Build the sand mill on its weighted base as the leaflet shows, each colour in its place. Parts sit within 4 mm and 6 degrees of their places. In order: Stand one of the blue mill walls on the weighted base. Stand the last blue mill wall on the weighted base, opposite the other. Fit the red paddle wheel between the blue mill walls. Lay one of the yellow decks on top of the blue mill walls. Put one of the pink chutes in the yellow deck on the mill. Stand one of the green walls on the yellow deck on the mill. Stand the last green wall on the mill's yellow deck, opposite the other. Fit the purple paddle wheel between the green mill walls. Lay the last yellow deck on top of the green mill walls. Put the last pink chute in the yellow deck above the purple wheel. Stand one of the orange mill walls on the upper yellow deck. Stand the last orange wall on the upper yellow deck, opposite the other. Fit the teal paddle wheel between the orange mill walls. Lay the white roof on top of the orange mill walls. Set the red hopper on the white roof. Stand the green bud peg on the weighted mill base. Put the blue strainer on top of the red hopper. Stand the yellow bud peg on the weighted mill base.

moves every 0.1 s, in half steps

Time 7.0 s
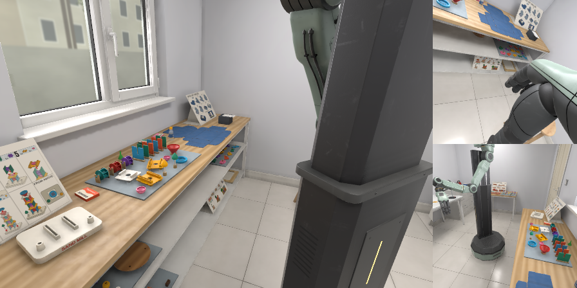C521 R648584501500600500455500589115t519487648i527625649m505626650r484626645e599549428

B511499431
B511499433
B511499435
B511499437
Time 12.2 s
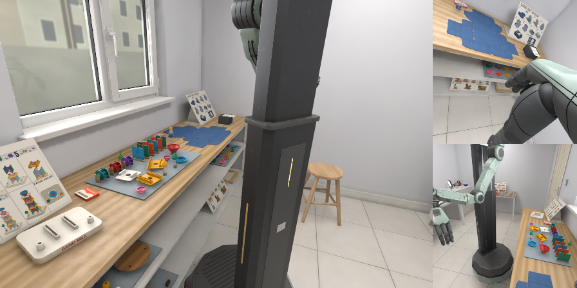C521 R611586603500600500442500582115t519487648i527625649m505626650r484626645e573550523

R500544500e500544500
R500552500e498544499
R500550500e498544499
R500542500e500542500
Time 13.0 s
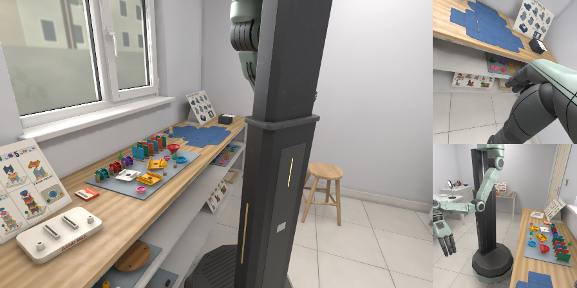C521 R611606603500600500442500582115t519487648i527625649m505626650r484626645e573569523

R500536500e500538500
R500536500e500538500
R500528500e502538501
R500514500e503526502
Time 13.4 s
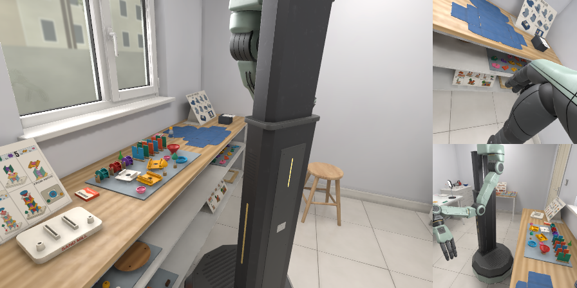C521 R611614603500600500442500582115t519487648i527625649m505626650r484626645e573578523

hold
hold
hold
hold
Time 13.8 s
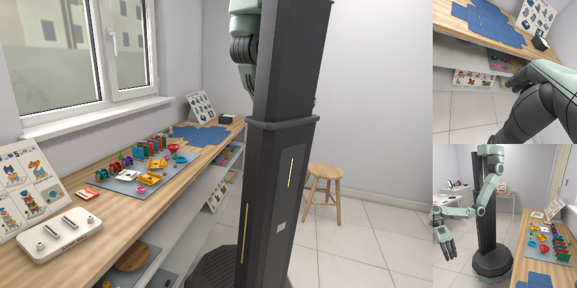C521 R611614603500600500442500582115t519487648i527625649m505626650r484626645e573579524

hold
Ri501500500r500497500
Ri502500500m501500500r500471500
Ri503500500m502500500r501436480
Rm503500500r502431450
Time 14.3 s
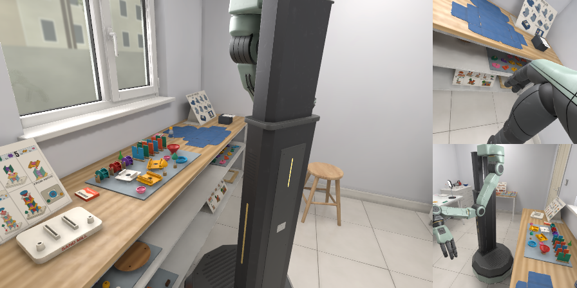C521 R611614603500600500442500582115t519487648i530625649m507626650r484577636e573579524

Rr503455442
Rr502485459
hold
Rr500499492
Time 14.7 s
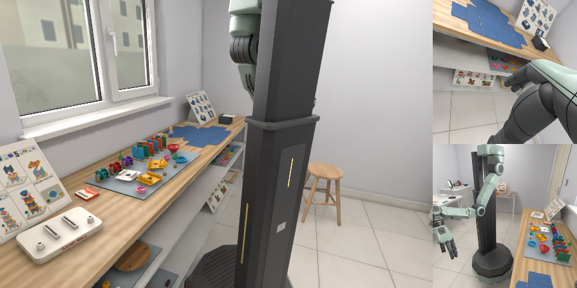C521 R611614603500600500442500582115t519487647i530625649m508626650r487548584e573579524

R496500500t500502501i500495501m500498500r500500495
R482494499t500505501i500492501m500494500
R464488497t500509501i500490500m500491500
R437488497500502500500t500511501i500490500m500490500
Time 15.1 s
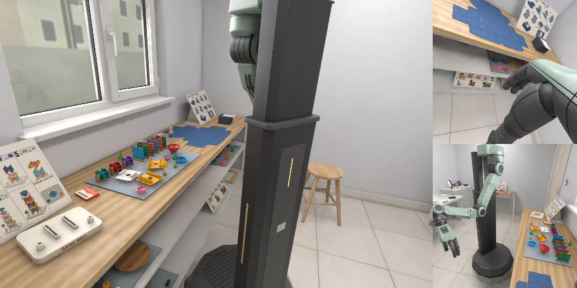C521 R605612603500600500442500582105t519493648i530615650m508618650r487548580e571580523

R413492494500506500500t500510501i500490500m500490500
R399496493500508500500t500506500i500490500m500489500
R395496493502510501500t500504499i500489500m500489500
R395498493501512503500t500502498i501489500m500489500
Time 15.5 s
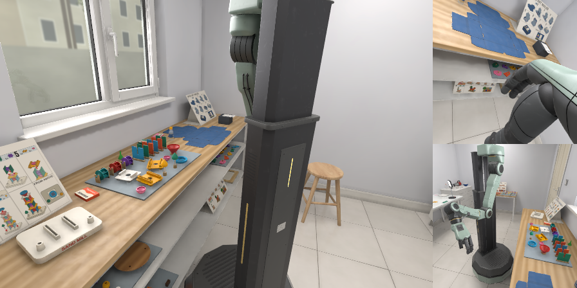C521 R583611602501600501448500586082t520502649i530602650m508605650r487548580e557588516

R395500493501514503500t500506499i501489500m500489500
R395500493501514503500t500509500i500489500m500489500
R395500493502514501500t500510500i500489500m500489500
R395500493503514502500t500511500i500489500m500489500
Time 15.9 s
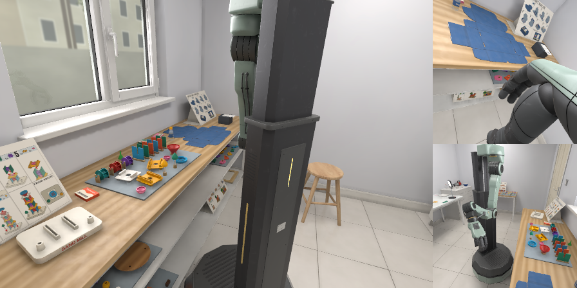C521 R559611600500600501458499591058t520512649i531588650m508591650r487548580e544593507

R395500493502516504500t500511500i500489500m500489500
R395502493501516503500t500511500i500489500m500489500
R395502493502516501500t500511500i500494500m500489500
R395502493503518502500t500511500i500494500m500495500
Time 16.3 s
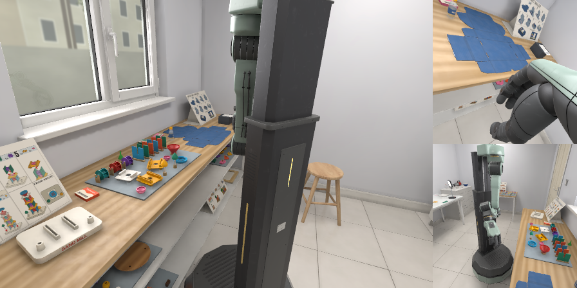C521 R536611599500600503471497596032t520526649i531576650m508577650r487548580e535596497

R395502493503518502500t500511500m500495500
R396502494502516501500t500511500m500497500
R399500493503516502500t500505499i499496499m500495499r500500499
R399502493503516502500t500501500i500500499m500499500r500501500
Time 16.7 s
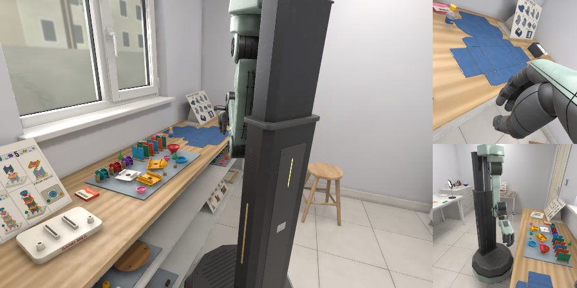C521 R513612598500600505484495599017t520536648i530572650m508573650r487548580e531597491

R399502493502516501500t500502500i500501500
R399500493502518501500t500505499i500499500m500498499
R399502493503518502500t500501500i500501501m501500500
R396504494502516501500t500501500m500499500r500499500
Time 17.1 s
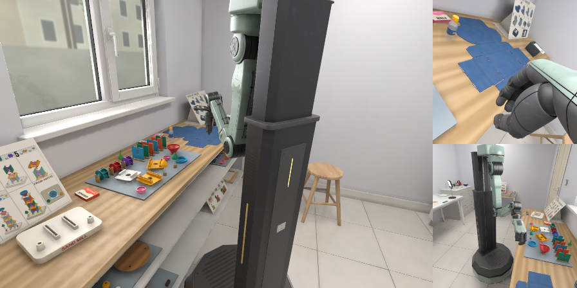C521 R490612596501600506498494600014t520539648i531572650m509572649r487549580e527596492

R396502494502516501500i500501500m500501501
R395500493502518501500
R395502493501518503500
R394504495502516501500
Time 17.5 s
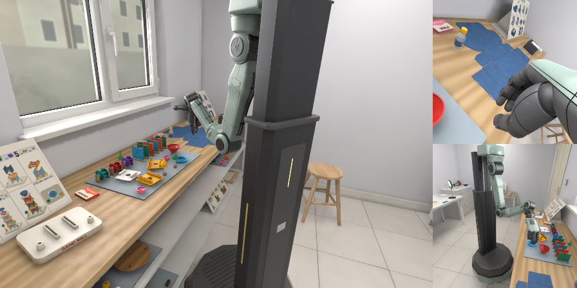C521 R467612595501600508512492599015t520538649i531573650m508573650r487548580e518595499

R395504493502516501500
R395504493502516501500
R394504495502514501500
R395504493502514501500
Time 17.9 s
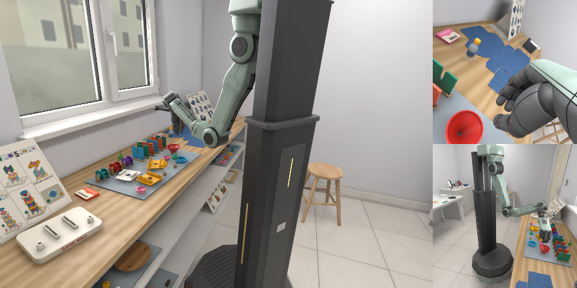C521 R443613594503600509524490597015t520538649i531573650m508573650r487548580e504590507

R395504493500514500500
R395504493500512500500
R395504493502510501500
R399508493502510501500
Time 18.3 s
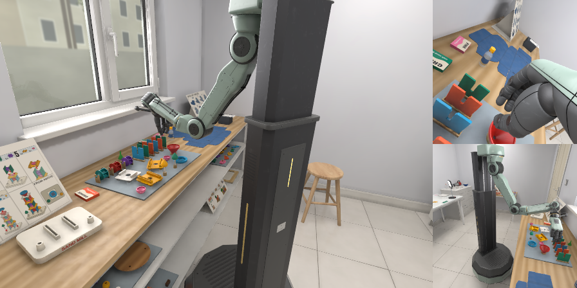C521 R420615592504599510533490594015t520539649i531573650m508573650r487548580e485581512

R406508493502508501500
R417510495501506503500
R428516496
R450520498499500502500
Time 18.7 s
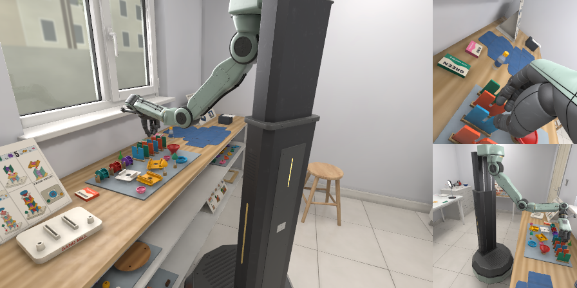C521 R403618591504599510537489592015t520539649i531573650m508573650r487548580e470570516

R478524498
R496522500
hold
R502502501
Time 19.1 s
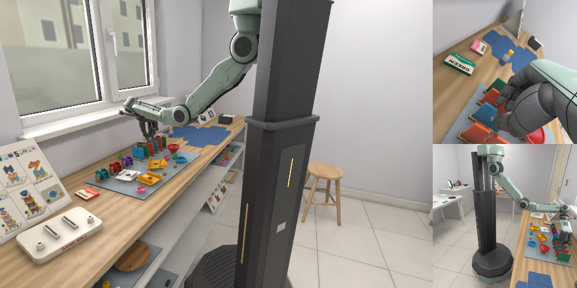C521 R401621591504599510537490592015t520539649i531573650m508573650r487548580e468568516

hold
hold
R502486501
R505474503
R514482511500502500500
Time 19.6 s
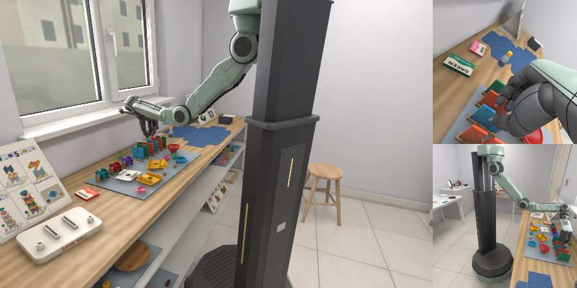C521 R401619592504599510537490592015t520539649i531573650m508573650r487548580e468568516

R523498516
R518514513500502500500
R506524506
R502518501
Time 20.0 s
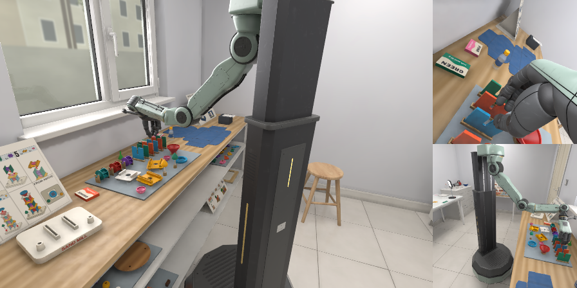C521 R405621594504599510538490592015t520539649i531573650m508573650r487548580e470569517

hold
hold
hold
hold
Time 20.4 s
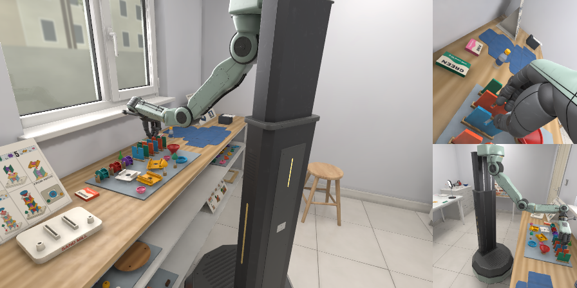C521 R405621594504599510538490592015t520539649i531573650m508573650r487548580e470570517

R498510499
R498520499501500498500
R500524500
R500524500
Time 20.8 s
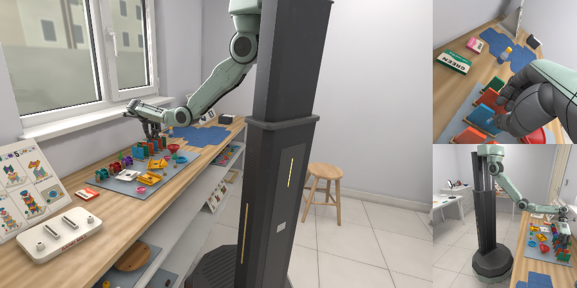C521 R405625594505599510538489592015t520539649i531573650m508573650r487548580e470569517

R500524500
R500524500
R500524500
R500520500
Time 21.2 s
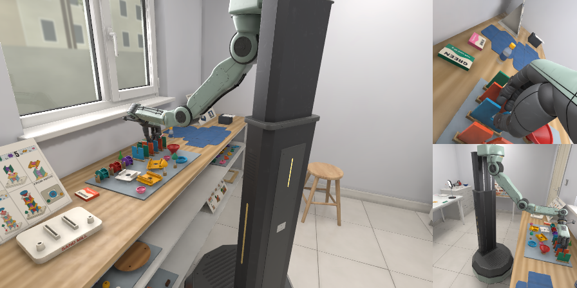C521 R405631594505599510538489592015t520539649i531573650m508573650r487548580e469569517

R500510500
hold
hold
Rt500503500i500497500m500496500
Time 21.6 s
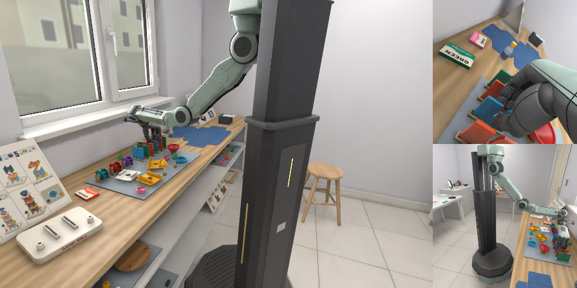C521 R405632594505599510538489592015t520539649i531573650m508573650r487548580e469569517

Rt500505500i500495500m500494500
hold
Rt499504500i500495500m500494500
Rt499504500i500495500m500494500
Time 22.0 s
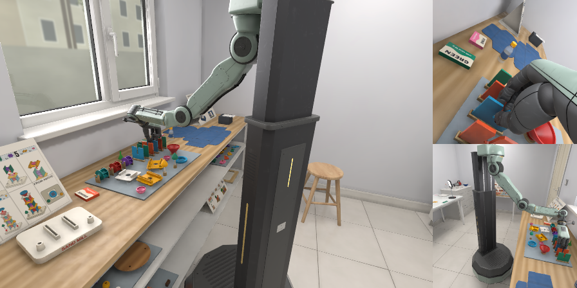C521 R405632594505599510538489592003t520544649i531567650m508566650r487548580e469569517

Rt500504500i500495500
Rt500502500i500499500m500498499
Rt501507497i499498498m499497497r500501498
Rt501512495i499496497m499494496r500500496
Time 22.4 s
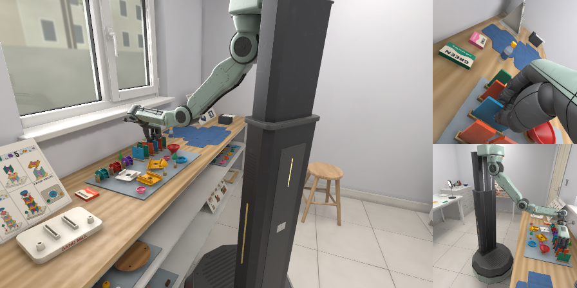C521 R405632594505599510538489592000t519545648i530565649m508564650r487549579e469569517

Rt502514495i499495498m499493496
R500492500t501512496r500500496
R500480500r500500497
R500464500r500500497
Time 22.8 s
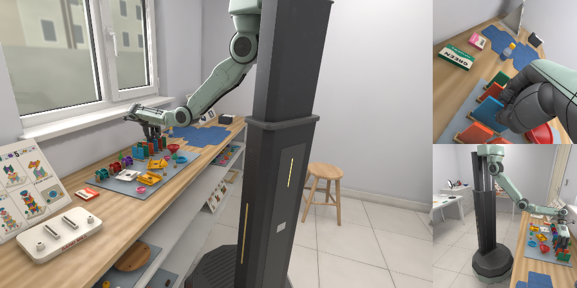C521 R405629594505599510538489592000t519546648i531564650m508564650r487548574e470569517

R503450499r500501497
R504438498502492501500
R507428492502482501500i499495498r500501497
R508422486502476501500
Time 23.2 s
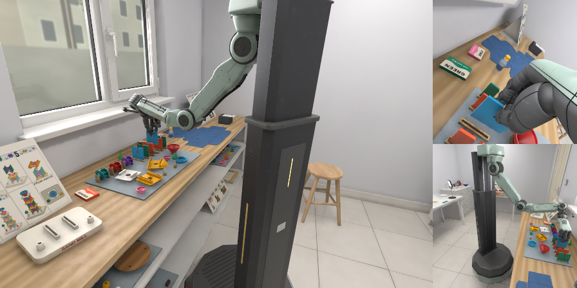C521 R406614593502599511529488595000t519546648i531564649m508564650r487550571e473572515

R507428472503470499500r500501497
R502440454503464499500
R493458433501462498500
R486476417498462499500r500501499
